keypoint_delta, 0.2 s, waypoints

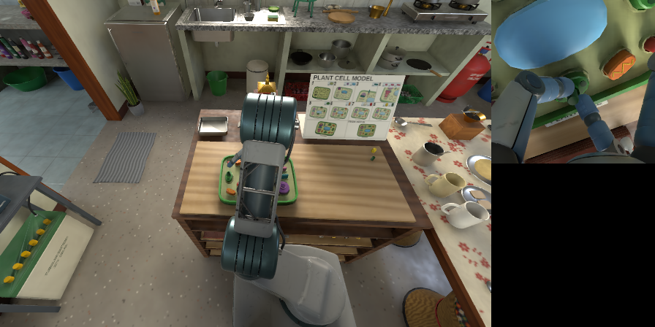R 37 673 531, -12 99 6, -39 -10 92, 8, tips 0 -12 157, 112 0 148, 0 16 157, -111 0 148. Base. Camera 742, 0 80 60, 100 0 0

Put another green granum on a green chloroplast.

R500500502501501492498501501t500498500i500500500m500502500r500500500 B500500500
